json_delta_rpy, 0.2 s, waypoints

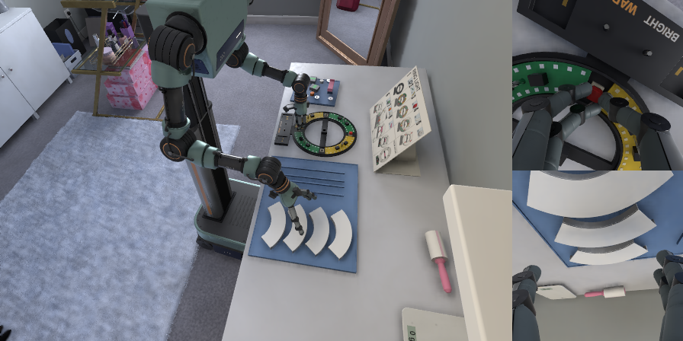R 470 -290 137, 55 0 -83, 0 100 0, 126, tips 0 -75 146, 12 74 147, -12 74 147. L 302 252 34, 0 -6 -100, -56 83 -5, 1, tips 0 9 145, 12 -14 147, -12 -3 145. Base. Camera 584 -891 1121, -28 58 -77, 94 34 -8

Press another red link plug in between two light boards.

{"right": {"position": {"x": 0.0, "y": -0.1, "z": 0.0}, "index": {"index_x": 0.0, "index_y": -0.1, "index_z": 0.0}, "middle": {"middle_x": 0.0, "middle_y": -0.1, "middle_z": 0.0}}, "left": {"position": {"x": 0.1, "y": 0.6, "z": -4.7}, "rotation": {"roll": 0.0, "pitch": 0.0, "yaw": 0.2}, "grip": 0.00, "thumb": {"thumb_x": 0.0, "thumb_y": -8.9, "thumb_z": -4.0}, "index": {"index_x": 0.0, "index_y": 13.6, "index_z": -5.2}, "middle": {"middle_x": 0.0, "middle_y": 1.6, "middle_z": -0.7}}, "base": {"forward": 0.0, "left": 0.1, "turn_left": 0.0}}
